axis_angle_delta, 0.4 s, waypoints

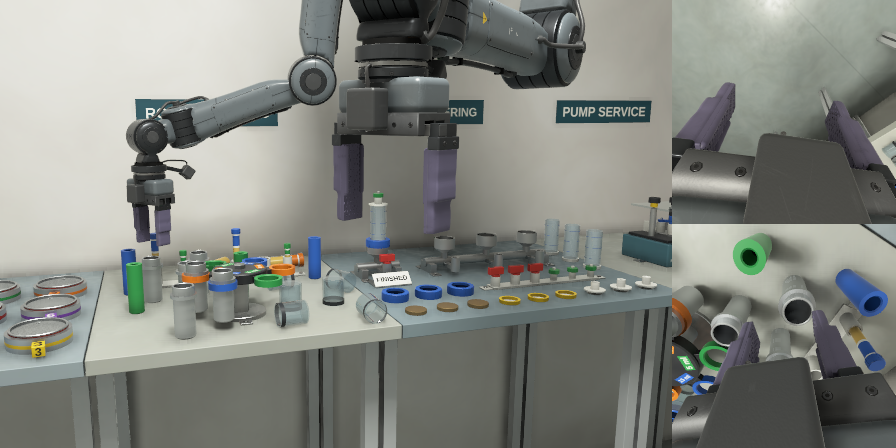R 312 -490 140, 0 1 -100, 12 -99 -1, 56. L 505 294 301, 0 0 -100, 0 -100 0, 94. Base. Camera 957 655 394, -71 -68 -18, -69 72 0

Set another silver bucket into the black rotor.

right position: 0.0 -1.8 -2.4; rotation: -0.09 0.07 0.99 4.2
left position: 0.0 0.0 0.0
